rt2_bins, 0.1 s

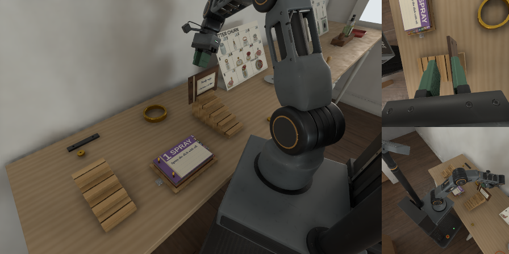R 446 -251 1113, 4 54 -84, 94 -31 -15, 22. Base. Camera 134 418 1445, 35 -65 -67, -89 -46 -1

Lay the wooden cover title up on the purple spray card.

0 123 112 127 126 119 128 195 128 128 128
